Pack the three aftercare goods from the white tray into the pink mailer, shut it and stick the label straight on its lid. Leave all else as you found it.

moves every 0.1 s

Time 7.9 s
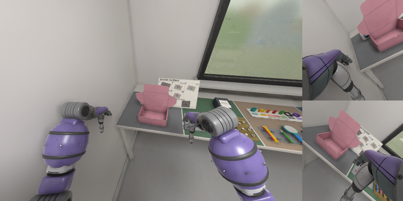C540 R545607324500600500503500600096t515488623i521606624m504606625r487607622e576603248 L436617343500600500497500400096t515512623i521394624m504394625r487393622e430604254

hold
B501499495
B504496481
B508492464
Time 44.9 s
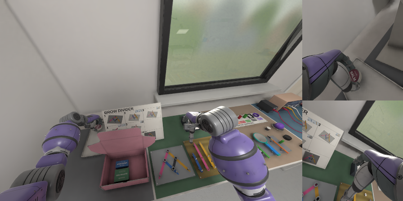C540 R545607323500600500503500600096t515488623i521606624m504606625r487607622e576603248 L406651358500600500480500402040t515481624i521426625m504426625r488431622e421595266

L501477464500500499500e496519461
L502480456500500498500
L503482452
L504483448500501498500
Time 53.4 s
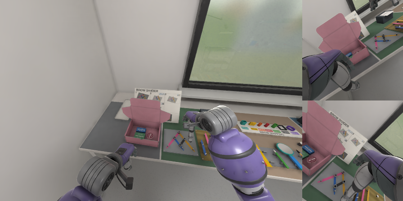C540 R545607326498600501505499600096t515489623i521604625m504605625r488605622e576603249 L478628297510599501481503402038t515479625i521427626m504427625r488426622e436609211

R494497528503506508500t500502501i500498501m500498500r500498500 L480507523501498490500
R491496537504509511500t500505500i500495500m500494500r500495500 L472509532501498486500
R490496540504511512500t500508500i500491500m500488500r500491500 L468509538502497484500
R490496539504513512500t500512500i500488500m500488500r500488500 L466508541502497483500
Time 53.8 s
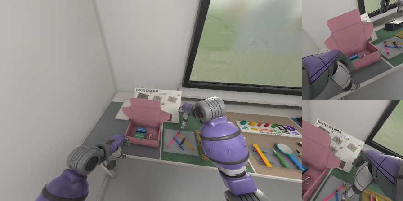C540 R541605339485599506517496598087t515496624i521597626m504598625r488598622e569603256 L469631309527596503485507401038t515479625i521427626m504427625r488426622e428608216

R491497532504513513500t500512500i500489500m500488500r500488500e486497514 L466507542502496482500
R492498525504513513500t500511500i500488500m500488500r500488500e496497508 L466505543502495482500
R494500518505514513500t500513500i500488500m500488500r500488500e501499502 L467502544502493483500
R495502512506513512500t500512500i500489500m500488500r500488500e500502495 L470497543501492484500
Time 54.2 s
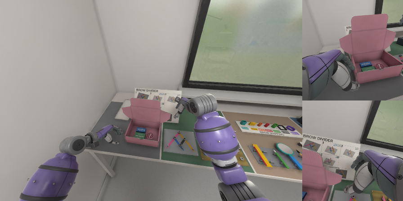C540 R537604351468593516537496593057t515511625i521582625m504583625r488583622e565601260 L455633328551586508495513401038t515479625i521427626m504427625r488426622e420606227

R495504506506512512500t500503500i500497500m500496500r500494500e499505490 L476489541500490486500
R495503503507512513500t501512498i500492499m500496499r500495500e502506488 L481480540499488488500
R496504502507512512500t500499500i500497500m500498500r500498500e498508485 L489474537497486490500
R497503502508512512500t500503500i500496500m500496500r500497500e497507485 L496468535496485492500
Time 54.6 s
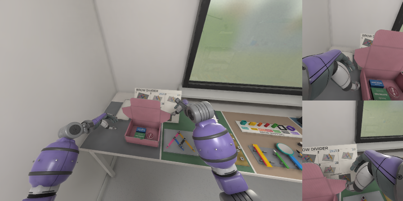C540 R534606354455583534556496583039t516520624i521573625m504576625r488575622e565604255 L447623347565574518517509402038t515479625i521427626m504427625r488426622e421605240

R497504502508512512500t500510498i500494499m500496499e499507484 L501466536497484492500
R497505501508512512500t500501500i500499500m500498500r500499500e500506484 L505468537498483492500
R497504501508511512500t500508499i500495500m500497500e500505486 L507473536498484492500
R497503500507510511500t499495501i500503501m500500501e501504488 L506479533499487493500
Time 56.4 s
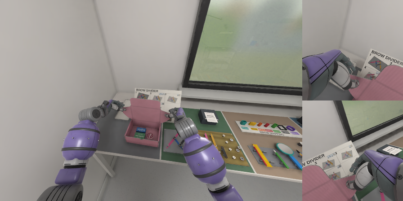C540 R527615358448563557574500567026t515526624i521566626m504567625r488567622e563607247 L455615370568563537547500412026t515473625i521433626m504432625r488432622e436604258

R495507501t500501500i500498500m500499500r500498500 L505507499t500496499i500503499m500501499
R497503501t500505499i500496499m500498499 Lt500492498i500505499m500502499
Rt500501500i500499500m500499500 L501501500t500499500i500502500m500501500
Rt500505499i500497499m500498499r500499500 Lt500496499i500503499m500502500r500502499
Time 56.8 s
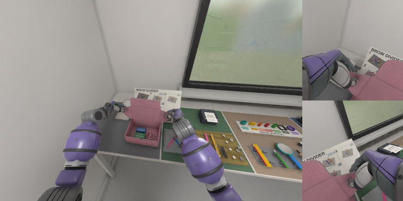C540 R526617358448563557574500567020t515529624i521563625m504565625r488566622e562607247 L456617370568563537547500412017t515468623i521437625m504434624r488434622e436604257

Rt501507499i500495499m500497500r500498499 L500500500500500499500t501495499i500503499m500502500
Rt501511497i500493498m500496499 L500500500t501490497i500506498m500504499
Rt501510497i500494498m500496499 Lt501491497
Rt500506498i500496499r500499500 Lt500497499i500502500m500502500r500501500
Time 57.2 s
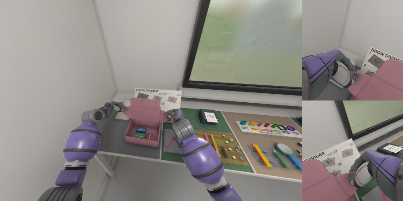C540 R526617358448563557574500567006t516538622i521557623m504561624r488566621e563608247 L456617370569563537547500412007t516462622i521443623m504438624r487435621e436604257

Rt500502500i500499500m500498500 Lt500498500
Rt500502500 Lt500497499i500501500
Rt500504499i500499500m500498499 Lt501496499m500502500
Rt501505498i500498500m500497499r500498500 Lt501494498i500503499m500504499
Rt501506498i500497499m500496499 Lr500502499
R500500499i500497499 L500500499i500503500
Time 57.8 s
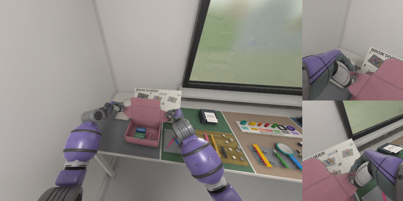C540 R526617358448563557574500567004t516539622i521555624m504561625r487566622e563608247 L456617370569563537547500412004t516460622i521444623m504439625r487434622e436604257

R498500496500501501500m500496499r500497499e500501497 L501500496500498500500
R495500492500503501500e500501495 L502500491500496500500
R490500486500506500500e497502494 L505501484500495500500t500494499m500504499e503507482
R484500482500508500500e493503494 L509500478500493500500e502509476
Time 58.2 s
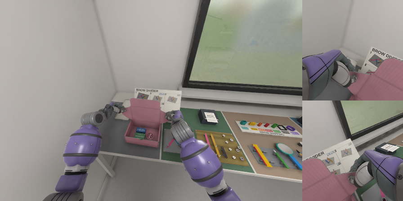C540 R524617355451563560577500564002t516540622i521554623m504559625r487565621e562608245 L457617366567563540551501414002t515459621i521445624m504439625r487434621e437606253

R476500483500508501500t501505499i499497500e487503497 L516501477499492500500t501496499i499503499e508510475
R473500488500508501500i499496499m500496499e483502503 L522501480499491499500t502496499i499505498m501505498e514508479
R474500493500508500500t502502500i500495499e484500508 L523500485500492499500m501506498e514506484
R477500497500506500500t502503499i500494498m500494498r501497499e487498512 L521500490500494500500i500507497r501500500e510504490
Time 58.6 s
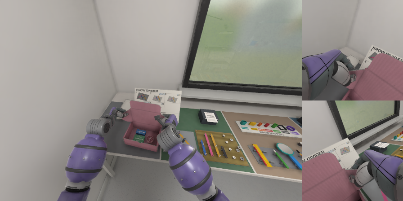C540 R516617349459563565584499554000t514542621i520555624m504560625r487566621e557609246 L463617358561563548562500422000t515456621i520443624m504441624r487436621e441610244

R484500500e497497511 L514500495500498500500i500509497m500504499e501501497
R493499501500498501500t502502500i500495499m500495499r500497499e506497508 L506500499500502499500t501498500i500508498m500501500r500500501e490498501
R501500501500495501500t501500500i500499499m500499499r500499500e515497503 L500501501500506499500t499498499i500504499m500498500r499500500e480495504
R506500500500492501500t501500500i500501500m500501500r500501500 L495501503500509500500t498498499i500502499
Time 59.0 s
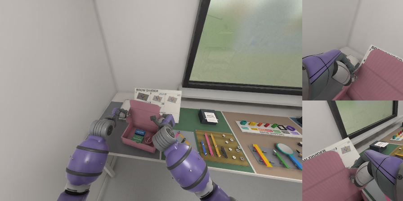C540 R513617349459563566585499553000t514542621i521554625m503559625r487566621e560607248 L465617357560563549563500422002t517458622i521440625m504444624r488435621e437609243

R510500500500491501500t501499500i500502500m500502500r500502500 L492501503500510500500t498499499i500501499m500497500r500499499
R512500501500491500500t501500500i500501500m501500500r499500500 L489500504500510500500t499499499i500502499m500499500r500500499
R512500501500492500500t501500500i500501500m500501500r500501500 L489500504500509500500t499500500i500501500m500499501r500499500
R511499500500493500500t500499500i500502500m500502500r500502500 L489500504500507500500t499502499i500497500m500497500r500497500
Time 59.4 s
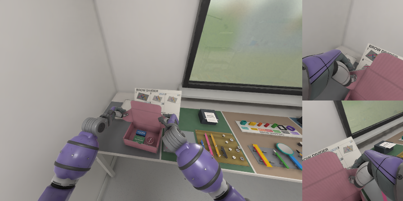C540 R517617349451563560577500564004t515540622i521556624m504561625r487567622e569606247 L462617358567563540552500414002t516458622i521442624m504441624r487435620e426605246

R512499497499492499500t500490501i500510501m500508500r500508500 L487498501500508501500t499512501i500491501m500491501r500491501
R512498493498491498500t500480502i500516501m500512500r500512500 L486497497499509502500t499522502i500486501m500487501r500487501
R513497489497489497500t500483502i500514501r500508500 L484497494498510504500i500488501m500489501r500490501
R513497488497488497500i500509500r500503500 L483497494498512505500t500511501r500496500
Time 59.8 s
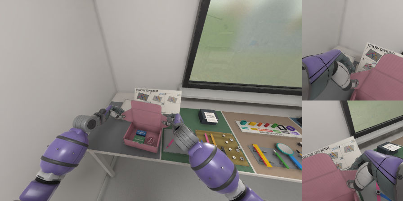C540 R523617346444566550567500574032t515524624i521570625m504572625r487578622e580602246 L455617357570566529539500408033t515476624i521429626m504429625r487423621e415600248

R516498495496486496500r500498500 L484498501498515506500r500501500
R517499504496484495500t501498500r500496500e535474512 L486500509498516506500t500501501r500503500
R516502513496483494500e531471518 L489501518499516506500
R515504519497483494500e523471522 L491504523499517506500
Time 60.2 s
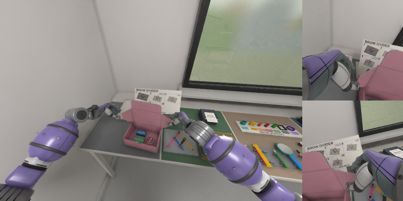C540 R529617346440573533548500588038t515520624i521574625m504573625r487575622e594592250 L449617360568572512516500401039t515480624i521427626m504427625r487425621e407591257

R512506522497484494500 L496506525499516507500
R510508522497485495500 L500508523500515506500
R506507517498489496500 L502507517500511505500
R503505512499493497500 L501505511500507504500
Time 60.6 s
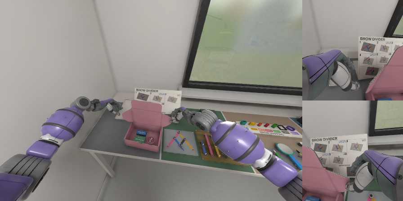C540 R533620353440578519530500595039t516519624i521574625m504573625r487574622e598583259 L448620368564577498497500400039t515480625i521427626m504427625r487425621e413584272

R501503506500496499500 L501503505500504502500
R500501502t499501500
hold
hold
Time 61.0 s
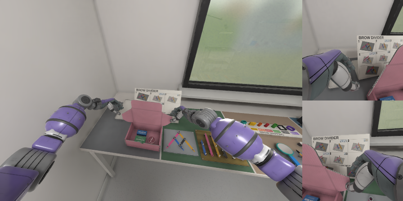C540 R533621356440579516525500597039t515520624i521574625m504573625r487574622e598582261 L449621370561579494491500400039t515480625i521427626m504427625r487425621e414583275

R502500498 L502500499
R505500496499501500500 L504500498499500500500
R509500495 L505500497
R510500496499500500500 L505500497499500501500
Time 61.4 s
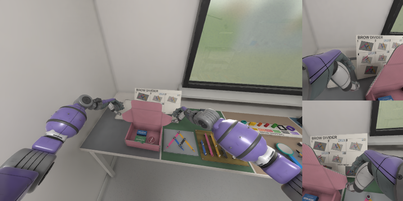C540 R535621354440579515526501597038t515520624i521574625m504573625r487574622e599582260 L450620369561579494491499400039t515480625i521427626m504427625r487425621e414583274

R508500499499500500500
R506500501
hold
hold
